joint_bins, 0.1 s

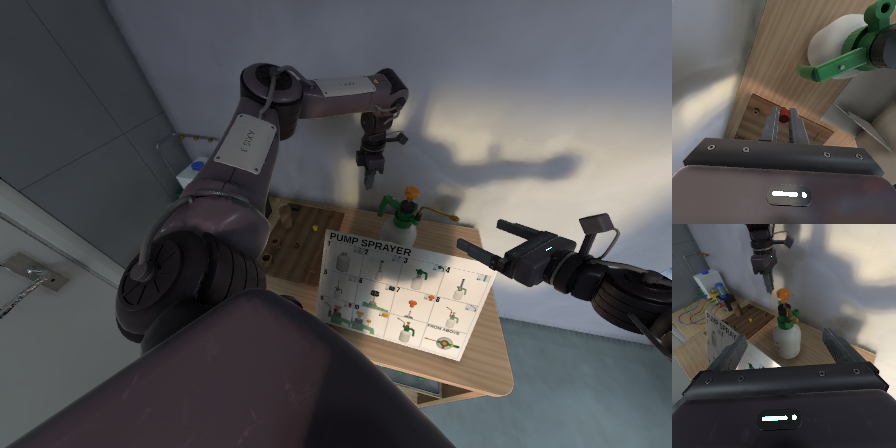R joints 104 40 -118 106 0 11 -89, 537 75 346, 25 89 -37, 96 -27 0, 110. L joints 110 45 -124 59 -80 22 -112, 581 432 251, 0 0 -100, -56 -83 0, 13. Torso joints 843. Base. Head 48 48. Camera 110 61 712, 44 50 -75, 75 -67 0

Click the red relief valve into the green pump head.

128 128 128 128 128 128 128 255 136 116 121 128 127 139 143 16 128 128 128 128 128 128
